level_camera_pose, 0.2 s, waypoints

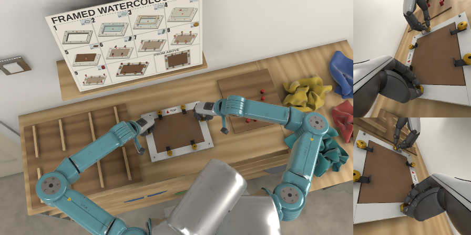R 106 1292 493, -1 100 1, -91 -1 42, 5, tips 15 37 124, 24 57 125, 6 56 124. L -120 1292 433, -1 100 0, -58 -1 -81, 4, tips 15 -37 125, 24 -57 125, 6 -54 124. Base. Camera 2159, 0 93 36, 100 0 0
R526823373499600501409499542005t500500500i500500500m500500500 L470823358499600500442499419004t500500500i500500500m500500500 B500500500

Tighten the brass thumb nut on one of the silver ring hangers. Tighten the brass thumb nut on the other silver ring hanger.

R527824373500600500430500571006m500502502 L470824359500600500417500444008t499500500i500501500m501492504
